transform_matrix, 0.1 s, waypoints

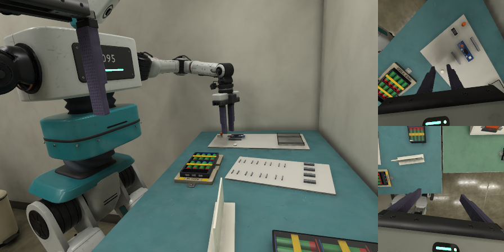R 372 -309 297, 0 0 -100, 0 -100 0, 128. L 342 436 76, 0 -1 -100, 38 93 -1, 37. Base. Camera 633 -452 329, -47 85 -23, 88 46 -10
right matrix: 1.000 0.000 0.001 0.372 0.000 -1.000 0.001 -0.309 0.001 -0.001 -1.000 0.297; gripper: 0.128
left matrix: -0.926 0.377 0.001 0.342 0.377 0.926 -0.010 0.436 -0.004 -0.009 -1.000 0.076; gripper: 0.037
base: 0.000 0.000 0.000

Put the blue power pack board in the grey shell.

right matrix: 1.000 0.000 0.000 0.373 0.000 -1.000 0.000 -0.309 0.000 0.000 -1.000 0.297
left matrix: -0.964 0.268 -0.005 0.348 0.268 0.964 -0.004 0.466 0.004 -0.005 -1.000 0.071
